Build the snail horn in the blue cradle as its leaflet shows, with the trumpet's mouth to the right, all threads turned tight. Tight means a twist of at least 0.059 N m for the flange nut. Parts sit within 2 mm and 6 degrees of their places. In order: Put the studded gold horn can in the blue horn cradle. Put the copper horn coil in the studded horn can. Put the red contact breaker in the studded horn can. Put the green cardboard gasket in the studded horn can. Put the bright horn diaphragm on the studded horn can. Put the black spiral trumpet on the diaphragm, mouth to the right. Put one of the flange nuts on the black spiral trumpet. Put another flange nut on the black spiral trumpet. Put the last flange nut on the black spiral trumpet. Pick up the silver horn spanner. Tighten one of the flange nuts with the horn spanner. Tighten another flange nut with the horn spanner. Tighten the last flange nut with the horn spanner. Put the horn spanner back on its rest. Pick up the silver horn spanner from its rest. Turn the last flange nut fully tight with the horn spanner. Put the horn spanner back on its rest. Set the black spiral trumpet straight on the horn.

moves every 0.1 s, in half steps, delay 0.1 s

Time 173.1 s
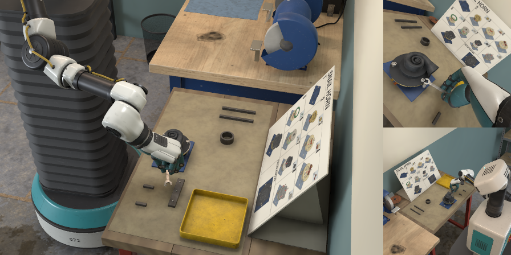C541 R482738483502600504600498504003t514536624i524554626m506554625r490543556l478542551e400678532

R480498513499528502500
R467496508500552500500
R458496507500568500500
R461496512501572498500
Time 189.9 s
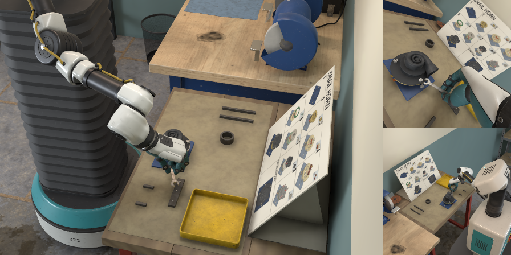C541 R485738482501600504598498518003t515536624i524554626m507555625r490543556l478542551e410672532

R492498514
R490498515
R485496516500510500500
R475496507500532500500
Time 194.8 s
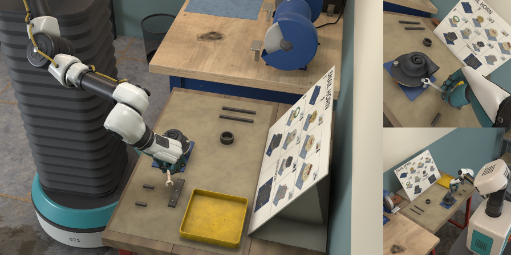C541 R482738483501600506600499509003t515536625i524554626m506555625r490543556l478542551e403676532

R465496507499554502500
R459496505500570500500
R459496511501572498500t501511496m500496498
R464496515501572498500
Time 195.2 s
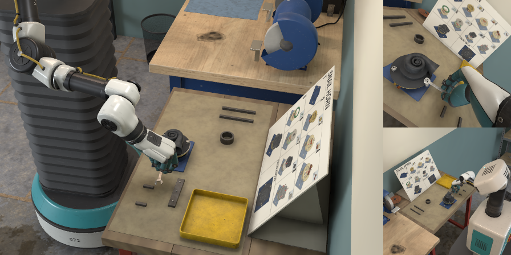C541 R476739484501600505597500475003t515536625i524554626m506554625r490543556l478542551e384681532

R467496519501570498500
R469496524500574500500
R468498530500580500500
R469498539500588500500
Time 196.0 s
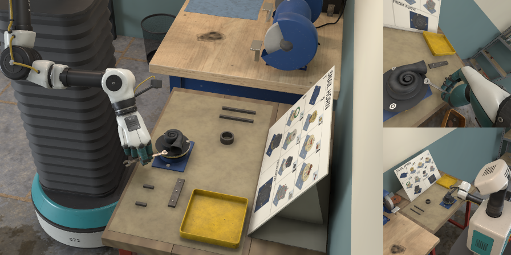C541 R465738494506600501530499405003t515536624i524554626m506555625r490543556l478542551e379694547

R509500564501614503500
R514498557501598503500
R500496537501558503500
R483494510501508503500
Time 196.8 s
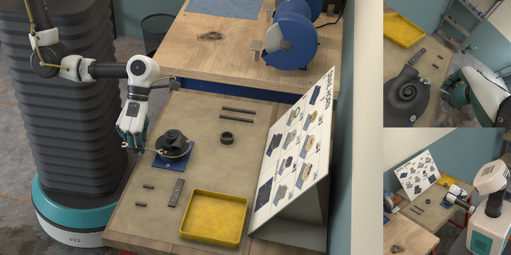C541 R461738502505600498478499403003t515536624i524554626m506555625r490543556l478542551e390700558

R526496431500382500500
R535496439500386500500
R541494452501400498500
R541492463499414497500
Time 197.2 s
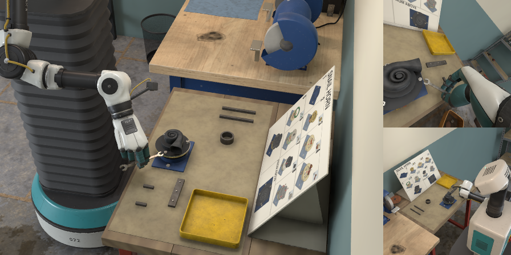C541 R464738489504600502550500413003t514536624i524554626m506555625r490543556l478542551e374689540

R542494470501424498500
R542496476501428498500
R544494481501430498500
R544494488499432497500
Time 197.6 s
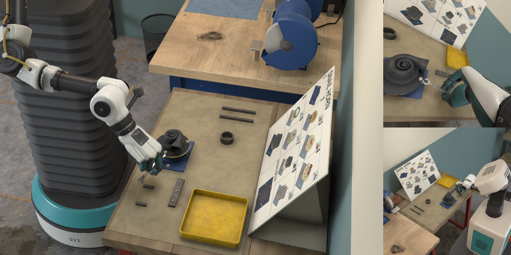C541 R471738482502600504587500450003t514536624i524554626m506555625r490543556l478542551e380682533

R545494495499430497500
R546496503500430500500
R537494509500444500500
R522494511498468499500
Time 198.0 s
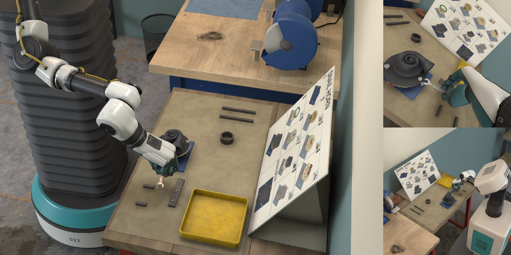C541 R481738480500600506600500498003t514536624i524554626m506555625r490543556l478542551e403676532

R504494506498488499500
hold
Rt502510497m499495498
R497496503500502500500
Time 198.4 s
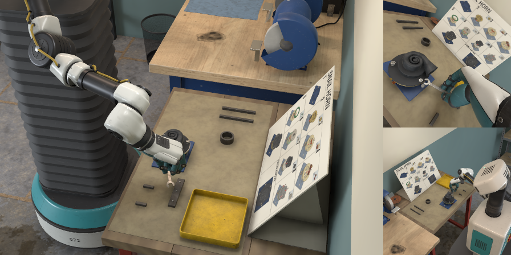C541 R483738481500600505600499507003t514536624i524554626m506555625r490543556l478542551e405675532

R496496505500508500500
R495498507500510500500
R492500510500508500500
R493500512
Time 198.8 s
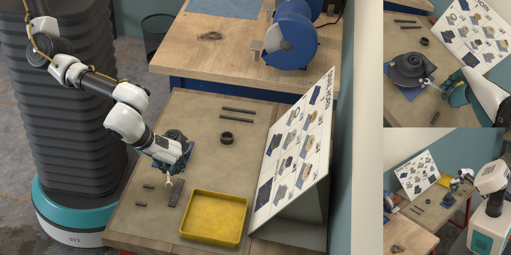C541 R482738481500600506600499504003t515536624i524554626m506555625r490543556l478542551e403676532

R493498517
R490498515500508500500
R478496513500530500500
R466498510500554500500
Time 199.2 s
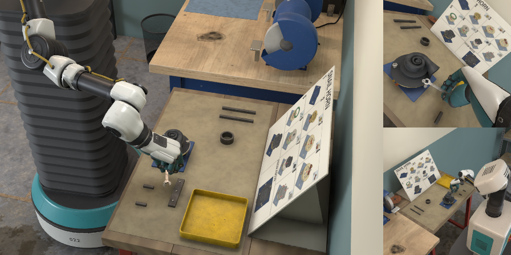C541 R481739483501600505600500499003t514536624i524554626m506555625r490543556l478542551e396679532

R461496512500568500500
R460496518501574498500
R463494522501574498500
R466496525501574498500
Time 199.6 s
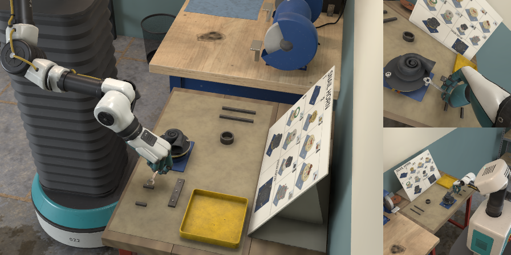C541 R474739485503600505590500457003t515536624i524554626m506554625r490543556l478542551e380683534

R468496530500580500500
R469498535500586500500
R470498542500594500500
R473498550500600500500
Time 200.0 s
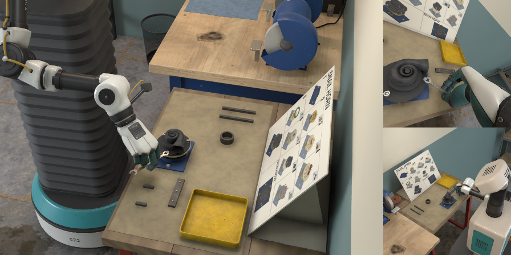C541 R467738490505600503557499418003t515536624i524554626m506554625r490543556l478542551e376690542

R482498555500604500500
R490496556499604502500
R501498556499604502500
R508496555499598502500
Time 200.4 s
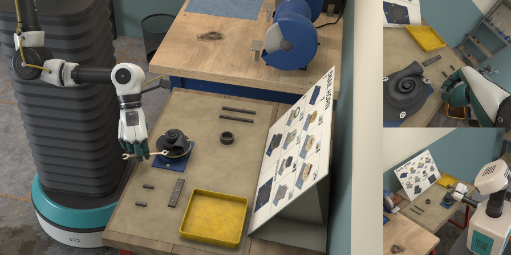C541 R464738498507600499502499400003t515536624i524554626m506554625r490543556l478542551e385698554

R500496539499564502500
R484492513501520503500
R472494474501460503500
R475492445500416500500
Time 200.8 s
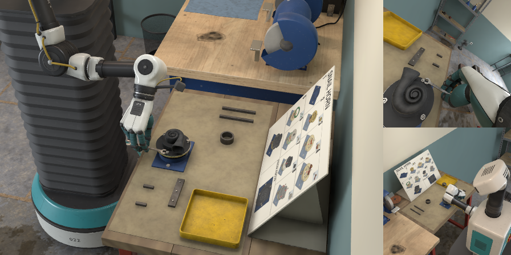C541 R464738505505600497460499408003t515536624i524554626m506554625r490543556l478542551e398701563

R489494431500392500500
R509494430500384500500
R528494436500386500500
R540494443499392497500
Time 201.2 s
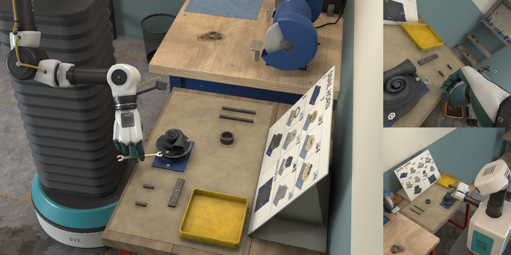C541 R462738492505600501529500404003t515536624i524554626m506554625r490543556l478542551e376691543

R544492455499404497500
R542492465499418497500
R540494475499428497500
R541496480499432497500
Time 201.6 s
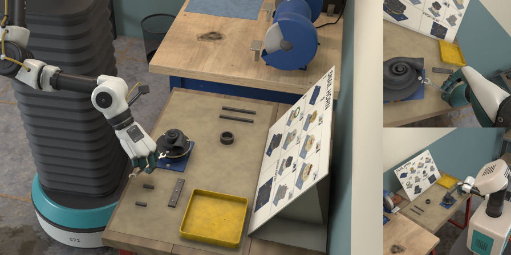C541 R469738484503600504574500433003t515536624i524554626m506554625r490543556l478542551e376684535

R543496485499432497500
R545494490500430500500
R547494495500430500500
R544494503500434500500
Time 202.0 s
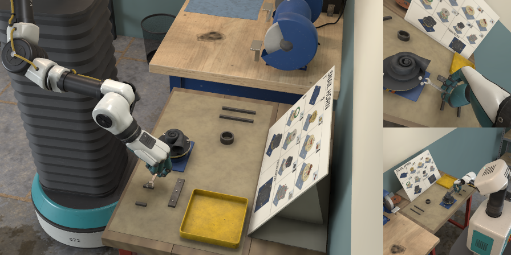C541 R476738481502600505596500472003t515536624i524554626m506554625r490543556l478542551e388680532

R539494511499440497500
R528494516499452497500
R514494512498472499500
hold
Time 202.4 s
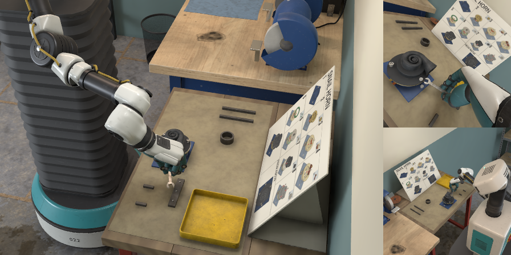C541 R484738481501600506599499511003t515536624i524554626m506554625r490543556l478542551e408674532

hold
R495494502500500500500
R497494503
Rt500510497
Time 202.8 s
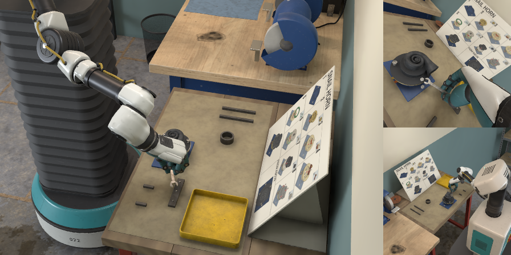C541 R484738482500600506599499515003t515536624i524554626m506554625r490543556l478542551e411672532

hold
R494496500498510499500
R489496496498522499500
R477494493498538499500
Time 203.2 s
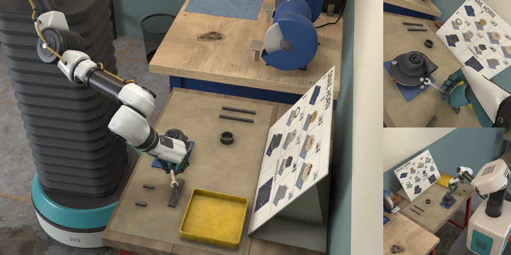C541 R485738482500600506599499514003t514536624i524554626m506555625r490543556l478542551e410673532

R468494498498548499500
R461494506500554500500
R462496513501552498500
R476494512501536498500
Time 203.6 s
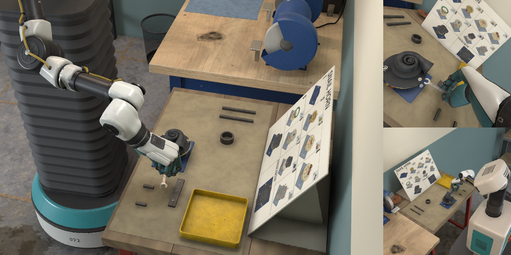C541 R480738480501600504599499486003t514536624i524554626m506555625r490543556l478542551e395679532

hold
hold
hold
hold
